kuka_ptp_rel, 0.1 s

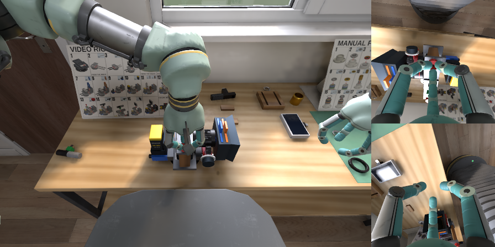R joints 101 79 -89 122 -125 123 50, 359 -406 190, 0 0 -100, -64 76 0, 33, tips 0 -25 147, 22 12 147, -21 12 146. L joints 117 12 -108 118 -95 81 -159, 363 -2 185, 1 0 -100, -57 82 -1, 9, tips 0 13 146, 10 -5 145, -12 -7 147. Torso joints 295. Base. Head -1 49. Camera 102 -4 567, 66 0 -76, -1 -100 0

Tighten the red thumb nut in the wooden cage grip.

R: GRIP(33.1)
L: PTP_REL {A1 -0.18, A2 0.07, A3 0.24, A4 -0.18, A5 -0.06, A6 0.48, A7 9.67}
L: GRIP(10.6)
L: SET_index({index_x 1.6, index_y -1.0, index_z 1.0})
